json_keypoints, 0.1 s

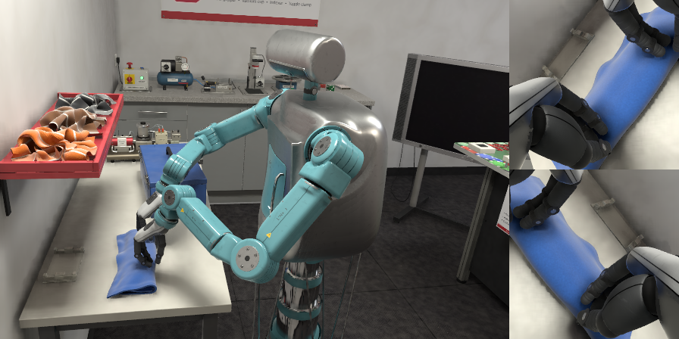R 466 -95 51, -14 -3 -99, 97 21 -14, 8, tips 15 38 124, 22 61 127, 4 61 127. L 465 46 50, -15 3 -99, -96 23 15, 7, tips 15 -38 124, 22 -61 127, 4 -59 127. Base. Camera 441 1133 768, -21 -90 -37, -98 20 6
{"right": {"points": [481.9, -91.2, 170.0, 451.9, -97.5, 53.1, 479.3, -91.6, 49.2], "thumb": [15.1, 37.5, 124.3], "index": [21.5, 60.7, 126.9], "middle": [3.7, 61.0, 127.1]}, "left": {"points": [483.3, 41.9, 168.6, 452.5, 49.2, 52.1, 478.4, 43.0, 48.0], "thumb": [15.1, -37.7, 123.9], "index": [22.0, -60.5, 126.5], "middle": [3.9, -59.0, 126.9]}, "base": [0.0, 0.0, 0.000]}

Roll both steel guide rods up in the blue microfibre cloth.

{"right": {"points": [502.7, -91.8, 170.8, 473.9, -97.7, 53.8, 498.5, -92.4, 50.2], "thumb": [14.8, 38.0, 124.3], "index": [21.5, 57.1, 125.3], "middle": [3.8, 57.4, 125.6]}, "left": {"points": [504.3, 42.4, 169.0, 474.4, 49.3, 52.4, 498.2, 43.6, 48.5], "thumb": [15.0, -38.2, 124.3], "index": [20.9, -56.9, 125.5], "middle": [3.9, -57.5, 126.3]}, "base": [0.1, 0.0, 0.000]}
